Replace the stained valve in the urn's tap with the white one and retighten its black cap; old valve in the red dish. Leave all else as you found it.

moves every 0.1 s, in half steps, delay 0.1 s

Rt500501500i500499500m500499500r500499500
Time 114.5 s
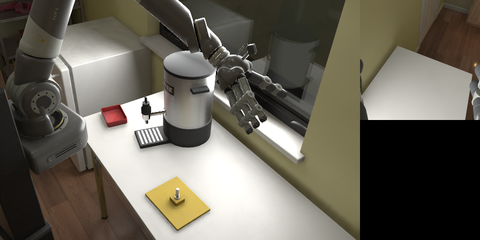C538 R564649460571549449443497418152t500408676i530590678m500590678r470590678e437556486

R497508505500498500500t500509500i500491500m500491500r500491500
R493518512500494500500t500512500i500488500m500488500r500488500
R484540526501484503500t500511499i500489499m500489499r500489499
R476564542501476503500t500508499i500490499m500490499r500490499
R468578556501470503500t500507500i500489500m500489500r500489500
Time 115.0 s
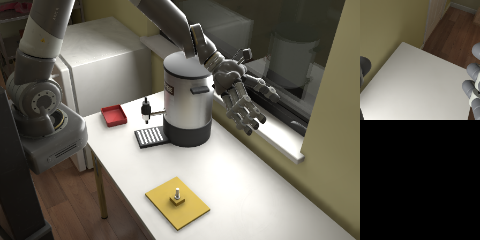C538 R562656465574550456450497413133t500420676i530577678m500577678r470577678e436556486

R461584565500466504500t500506500i500488500m500488500r500488500
R456584570501464507500t500507500i500488500m500488500r500488500
R453578572502462510500t500507499i500488500m500488500r500488500
R451568576502460513500t500508499i500488500m500488500r500488500
R446560580502460517500t500509499i500488500m500488500r500488500
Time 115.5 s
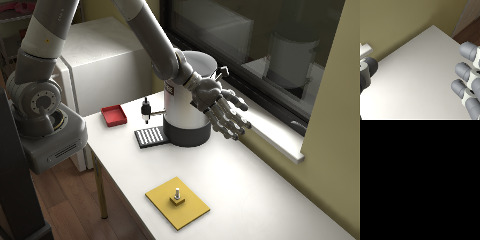C538 R551678484581555482482495402105t500430676i530559678m500559678r470559678e439558488

R442548585503460520500t500510500i500488500m500488500r500488500
R438538587504460522500t500511500i500488500m500488500r500488500
R434528587506462523500t500511500i500495500m500495500r500495500
R431520588505464525500t500511500i500495500m500495500r500495500
R430516590505466525500t500510500i500497500m500497500r500497500
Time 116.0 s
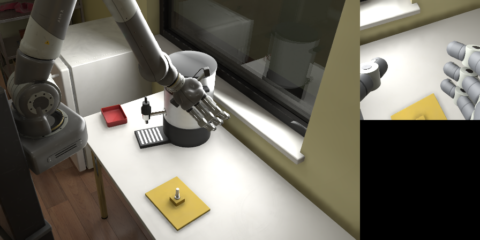C538 R533691509570570512519498402077t500444676i530544678m500544678r470544678e438557485

R430510590506468523500t500512500
R430508590504472522500t500504500i500497500m500497500r500497500
R427508591502476522500t500512498i500492499m500492499r500492499
R426510592500480518500t500502500i500499500m500499500r500499500
R426512592498482517500t500512498i500496499m500496499r500496499
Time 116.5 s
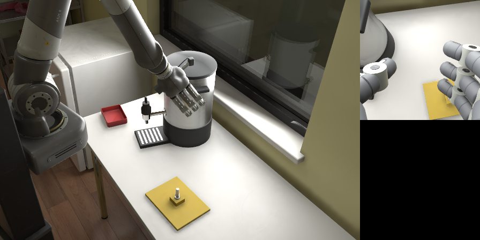C538 R512695534548583530543507410057t500457675i530537678m500537678r470537678e434555482

R432514582497486514500t500499501i500504501m500504501r500504501
R447512562496492507500i500503500m500503500r500503500
R457512552497494505500t500496501
R459512548497494505500
R463514544496496503500
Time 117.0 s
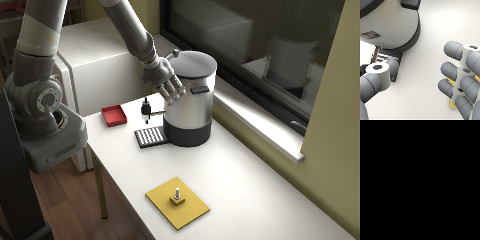C538 R495699553537588531551509414059t500458676i530540678m500540678r470540678e429556494

R464514542495498502500
R465514540495498502500
R465514540496498500500
R465518540494500499500
R461520545492500498500e452524556
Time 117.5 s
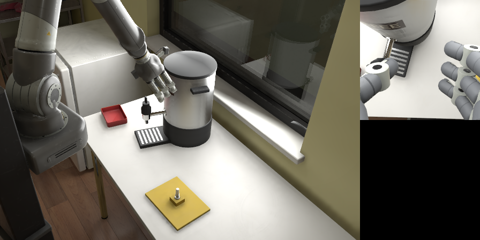C538 R485703564535589527553505415059t500458676i530540678m500540678r470540678e419559507

R456522549492500498500e451526554
R453528554490500497500e441534561
R447534562488500496500
R444536563488502493500
R456528549489502494500
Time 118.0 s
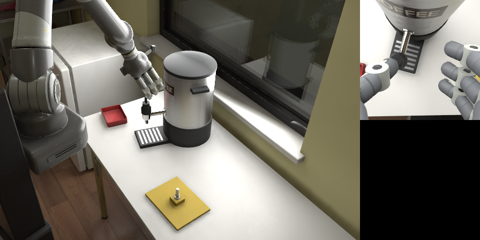C538 R472711579537591519552496415059t500458676i530540678m500540678r470540678e404568524

R473516529495500497500
R492506511
hold
R501500498500500500500
hold
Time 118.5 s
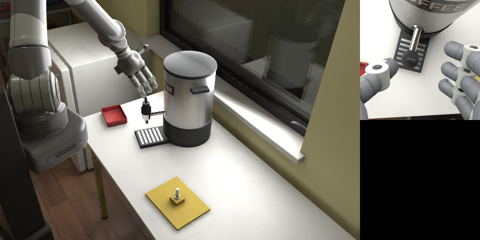C538 R467714585540591515552491415059t500458676i530540678m500540678r470540678e393576531

R500502500499498502500t500501500
R501510503494492508500t500505499i500498500m500498500r500498500
R501520507487484516500t500501500i500500501m500500501r500500501
R504530514483476523500t500506499i500497500m500497500r500497500
R504536514482470526500t500499500i500499500m500499500r500499500e592518515
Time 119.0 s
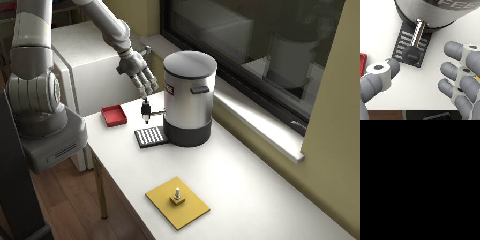C538 R467718586531594511560490420057t500460675i530540678m500540678r470540678e400576532

R505542512481468528500e584532522
R505560512484470530500e590546527
R509572509490476528500e592554526
R510564503495484518500e568548522
R504544500498494508500e535532514
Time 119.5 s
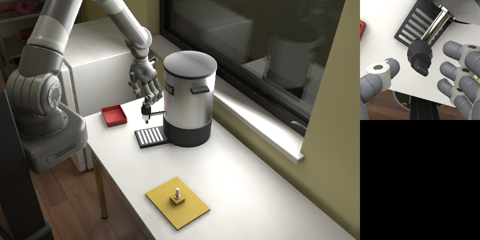C538 R468733588505600501580497440056t500459675i530539678m500539678r470539678e424586539

R496522498
hold
hold
hold
R500512500
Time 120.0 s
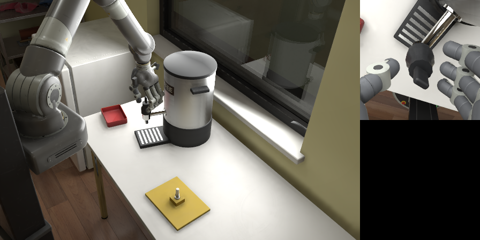C538 R468738588503600501581498441056t500459675i530539678m500539678r470539678e428590541

R499524502t500503501i500496500m500496500r500496500
R500528500t500511501i500488500m500488500r500488500
R500524500t500511500i500488500m500488500r500488500
R500518500t500512500i500488500m500488500r500488500
R497512501t500504498i500500499m500498499r500500499
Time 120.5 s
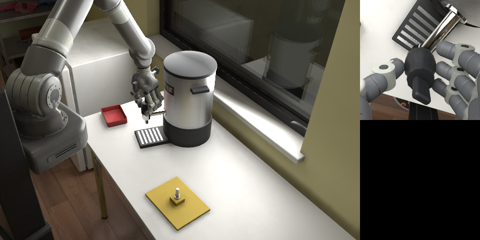C538 R468743588503600501581498441041t500467676i530528678m500531678r470528678e430594543

R498510499499498502500t500513495i500497498m500492497r500497498
Rt500523491i500493497m500486496r500493497
R498508499500498500500t500524491i500490497m500483496r500490497
R499506497500490500500t500525491i500491498m500480496r500491498
R500506496499458502500i500494498m500477495r500494498
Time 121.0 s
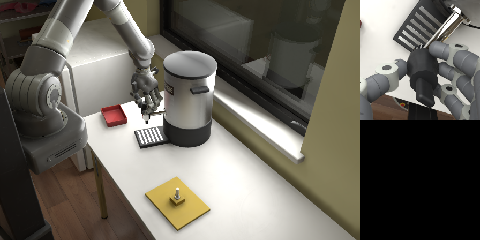C538 R467744589503600501582498443038t500472674i530519675m500534677r470519675e430594543

R500506496497422501500t500524491i500495499m500475494r500495499
R501506494497400501500m500474494
R501506494497390501500
R503506495497386501500
R505506496497386501500
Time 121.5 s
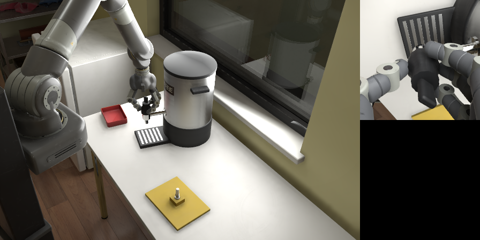C538 R467744588503600501598497521038t500473674i530514674m500535678r470516675e437593540

R505506496497386501500
R505506498497386501500t500521493i500501500m500479496
R505506498495388502500t500517495i500502501m500481497r500499500
R504506500495388502500t500515496i500503501m500482497r500500499
R505506503496388503500t500513496i500504501m500483497r500501500
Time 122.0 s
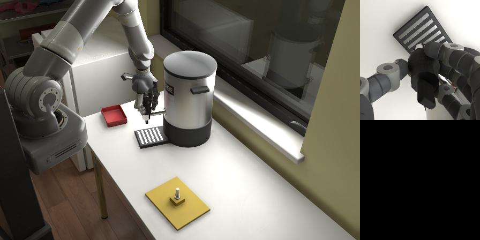C538 R468744587503600501528498596038t500473675i530514674m500535678r470516675e448593533

R505506503496388503500t500510497i500505502m500484498r500502501
R503506504496390503500t500509497m500485498r500503501
R503508504497392501500t500508498i500503501
R503508504497394501500m500484498r500503501
R501506503497394501500t500511497m500484497r500501500
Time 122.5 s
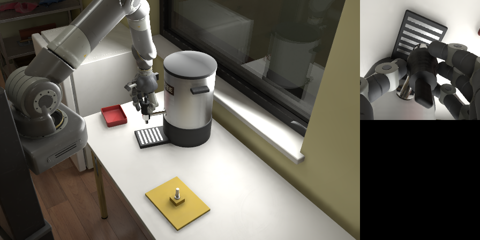C538 R469743588500600501430499572039t500471675i530520676m500533678r470519676e460596526

R501508503498396499500
R501508503498404499500
R501508503498436499500
hold
R500508500
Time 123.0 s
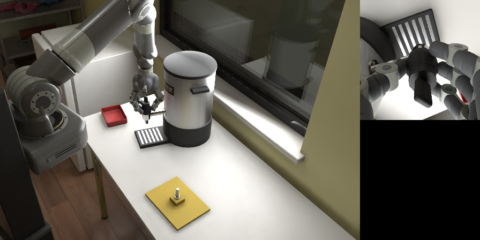C538 R469743588500600500400500502039t500471675i530520676m500533678r470520676e467600522

hold
Rt500510497m500487498
Rt500504499m500495499
R498506499t500499500m500501500
R497506501500498496500t500498500i500502500m500501500r500502500
R496508500502500492500t500497500i500504500m500503500r500504500
R494504499504532493500t500496500i500505500m500504500r500505500e480488512
R496502500504572497500t500492500i500512501m500507500r500512501
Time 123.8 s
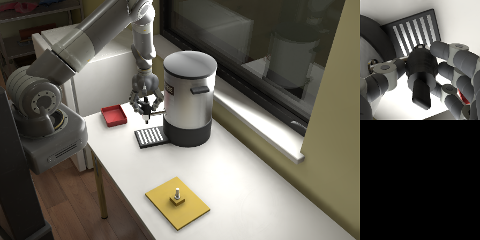C538 R469744588502600501400502502043t500468676i530522676m500535678r470521676e466600524

R496502498505592498500t500493500i500511501m500503500r500511501e454480528
R498500499506598497500i500509501m500499500r500509501
R497496501506600497500t500499500i500505501m500497500r500505501
R500498500509598496500m500497500r500503501
R501500498512598495500
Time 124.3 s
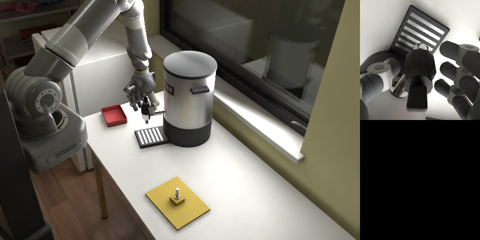C538 R468744588507600502436503576054t500461676i530535677m500538678r470534677e455595530

R498500499513600498500
R497500501513604498500
R499500497513606500500
R498500499514608503500
R500500500513610505500
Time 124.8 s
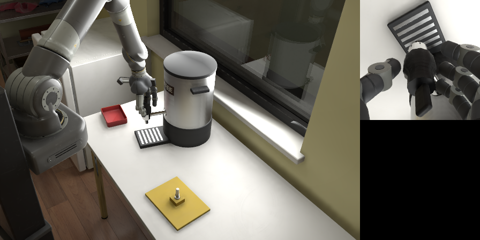C538 R468744588512599504529492595052t500461676i530536678m500537678r470536678e440592537

R502500501513610505500
R500500500513608505500
R498500499513608505500
R500500500513608505500
R500500500511606506500
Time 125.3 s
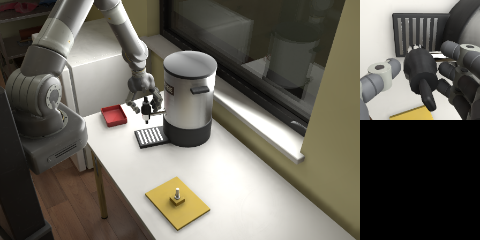C538 R468744588512599504597487519052t500461676i530536678m500537678r470536678e430592541

R502500501503600515500
R502500501500582521500t500505500i500495500m500495500r500496500
R504500502500542513500
R500500500500496504500m500495500r500496500
R496500498498450499500t500505500i500496500m500496500r500496500
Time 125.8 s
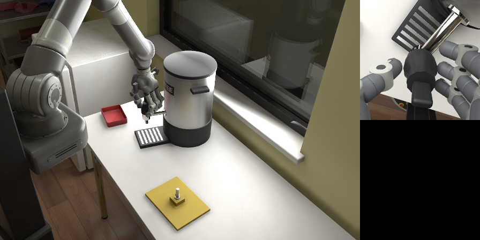C538 R468744588503600501582498442046t500464676i530532678m500533678r470533678e427595544

R498500499498416499500t500504499i500499500m500498500r500499500
R500500500498398499500t500512497i500495499m500493498r500495499
R500500500498390499500t500519494i500491498m500489497r500492498
R500498500496388500500t500516495i500492498r500493498
R502498501496390500500t500515496i500493499m500486497r500493499
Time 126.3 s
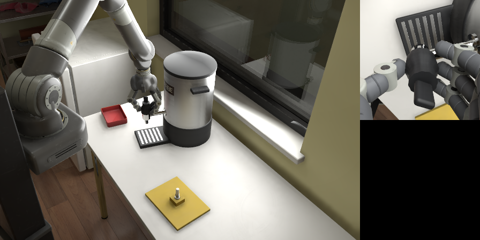C538 R468744588503600501599497516039t500470675i530526677m500533678r470527677e436594540

R504498502498390499500t500511497i500497500m500487498r500497500
R504498502498390499500t500514496i500497500m500484497r500497500
R502498501497390501500t500519494i500496499m500481496r500496499
R501498503496390503500t500518494i500497499m500482496
R501498503496390503500i500497499m500481496
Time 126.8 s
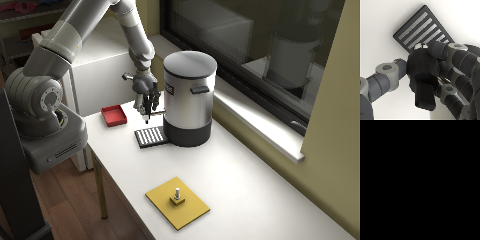C538 R468744587503600501533498594038t500472675i530519676m500534678r470520676e447594534

R501498503497390501500t500515495i500499500m500483497
R501498503496390503500t500513496m500485497r500501501
R499498502496390503500t500512496i500501500r500502501
R499500502499392502500t500511497i500502500m500486497r500503501
R499500502497396501500t500509498i500503501m500487498r500503501
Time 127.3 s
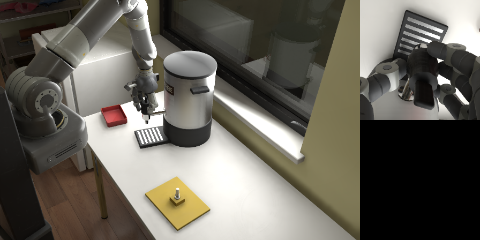C538 R469744588501600501433500574039t500471675i530518676m500533679r470519676e459597528

R497500501498400499500t500508498m500488498
R498500499500414500500m500487498
R498500499500450500500r500501500
Rt500508497i500501500m500489497r500501500
R499500497498500499500t500508498m500489498r500502501
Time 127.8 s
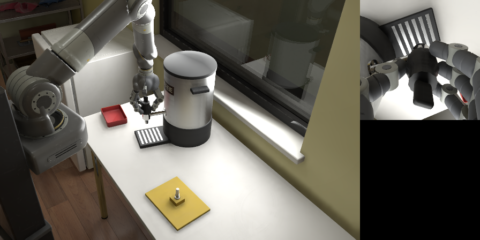C538 R469744589500600501400500502039t500470676i530520677m500533679r470521677e466600523

Rt500507498i500502501m500490498
Rt500509497i500501500m500489497
Rt500507498m500492498r500500499
Rt500502500i500499500m500498500r500499500
Rt500499500i500501500m500501500r500501500
R497500496501500494500t500497500i500502500m500502500r500503500
R495502497503510490500t500496500i500504500m500503500r500504500
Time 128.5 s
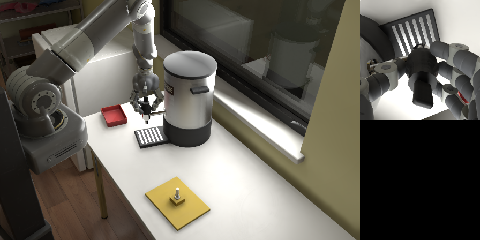C538 R469744588500600500400500502041t500469676i530522677m500534679r470523677e466600524

R494500499503546495500t500495500i500506500m500504500r500506500
R496498500504578500500t500492500i500511501m500504500r500510501
R500500500505592498500t500493499i500510501m500501499r500509501
R500500500506596497500t500497500
R497498501508596497500i500504500m500498499
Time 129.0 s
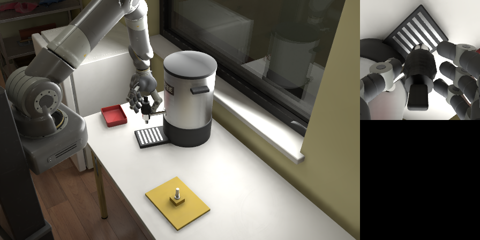C538 R468744588505600502414503551054t500461676i530532678m500538679r470533678e458596528

R498500499509596496500t500501500i500502500m500499500
R499500497509598496500r500501500
R497498501514602496500
R500500500514604499500t500501500
R500500500512606502500
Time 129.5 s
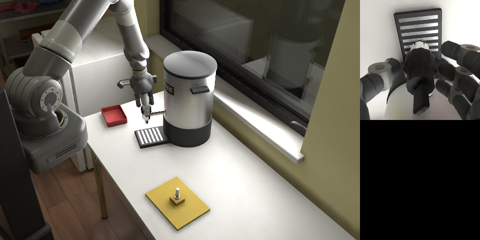C538 R468744588511599504492497600053t500461676i530536678m500537678r470536678e444592535

R500500500513610505500
R500500500513610505500
R501498498513610505500
R500498500514608503500
R500500500512608504500
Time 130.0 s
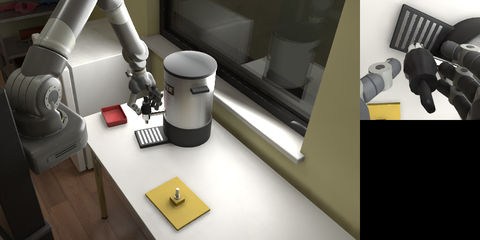C538 R468744588512599504583488554052t500461676i530536678m500537678r470536678e433592540

R498500499513608505500
R500500500510606507500e477508513
R503500499502600517500
R504500502499576520500t500505500i500496500m500495500r500495500
R503500504499534511500
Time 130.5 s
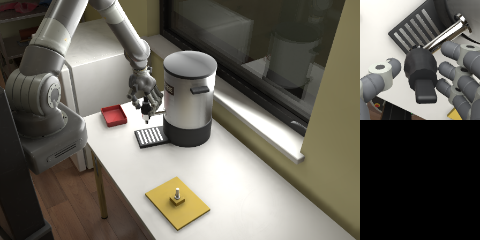C538 R468744588507600502589494455052t500461676i530536678m500537678r470536678e426594544

R497500501501486503500t500505500i500496500m500495500r500495500
R496500498500440500500t500505500i500496500m500496500r500496500
R499500497498410499500t500506498i500498500m500497499r500498499
R502500501498396499500t500513496i500495499m500492498r500494499
R500500500496390498500t500514496i500495499m500491498
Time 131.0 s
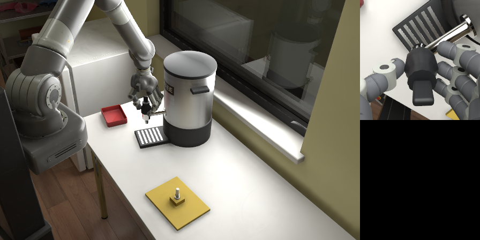C538 R468744588503600501598498478042t500468676i530530678m500533678r470530678e432594542

R500498500496390498500t500515496i500493499m500489498r500493499
R502498501497390501500t500513497m500488498
R504498502497390501500t500509498i500498500m500489498r500498500
R501498503497390501500t500514495i500497499m500484496r500497499
R501500503497390501500t500518494i500496499m500483496r500496499
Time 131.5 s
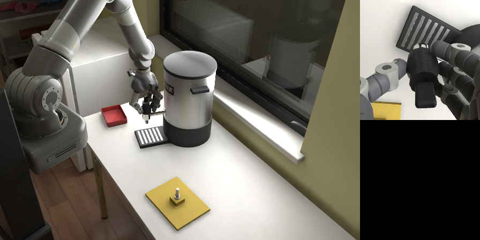C538 R468744587503600501566498575040t500471675i530523677m500534679r470522677e443593536

R499500502497388501500t500519494i500495499m500482496r500495499
R500498500497390501500t500518494
R499498502496390503500t500516495i500499500r500499500
R499498502496392503500t500513496m500485497r500501500
R499496502496394503500t500511497i500502501m500487498r500503501
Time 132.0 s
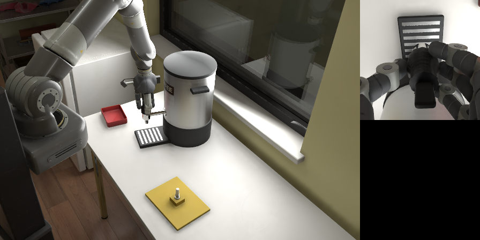C538 R469744588501600501466500594039t500472675i530519676m500534679r470518676e455595530

R497494501497396501500t500509497i500503501r500504501
R497494501497396501500t500508498i500504501m500488498
R498492499498400499500t500507498m500489498r500503501
R498492499500418500500m500488497
R499494497500454500500
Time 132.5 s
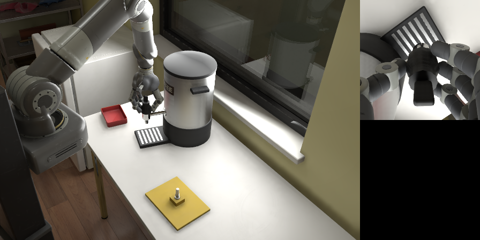C538 R469743588500600500402500522040t500470676i530523677m500534679r470522677e464598524

R499494497i500501500
hold
hold
R499498497t500505498m500493498
R497500496t500501500m500498500
R497500496501502494500t500499500i500501500m500501500r500501500
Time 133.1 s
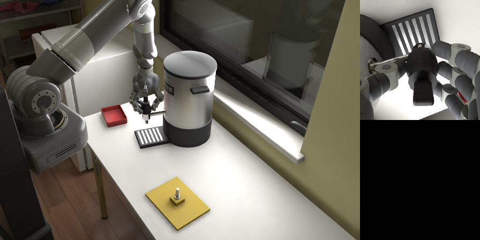C538 R469743589500600500400500501040t500470676i530524677m500533679r470523677e466599523

R495502497502508492500t500498500i500502500m500503500r500503500
R495502497503542495500t500497500i500504500m500504500r500504500
R496500498504576497500t500495500i500507500m500505500r500508500
R496500498505592498500t500493499i500509500m500504499r500510500
R498500499505596498500t500495499i500508501m500500499r500509501
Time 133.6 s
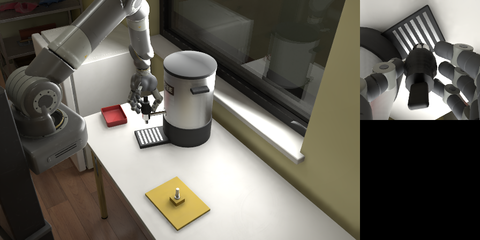C538 R468744588504600502405503532048t500466677i530528677m500537679r470527677e460596527

R498498499506596497500t500498499m500498499
R498500499509596496500
R497500501511598497500
R499498502513602498500
R498500499513604498500
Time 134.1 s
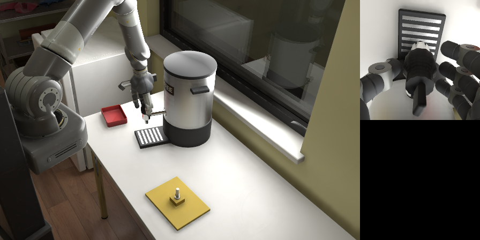C538 R468744588509600504471499596052t500462676i530536678m500537678r470536678e447592533

R499500497513606500500
R500500500514608503500
R502500501513610505500
R500500500513608505500
R500498500513608505500
